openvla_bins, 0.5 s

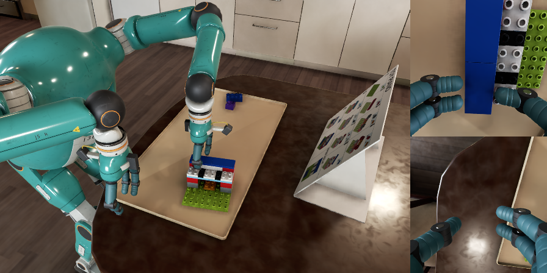R -180 138 744, 0 79 61, 20 -60 78, 41, tips 0 -29 145, 12 29 147, -12 29 147. L -10 66 959, 1 78 62, -21 61 -77, 32, tips 0 26 129, 12 -24 129, -12 -24 129. Base. Camera 722, 0 -79 -62

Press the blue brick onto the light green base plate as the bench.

128 128 128 128 128 128 83 128 128 128 128 128 128 128 128 128 139 98 151 128 150 145 71 128 128 129 128 127 129 128 127 129 128 128 128
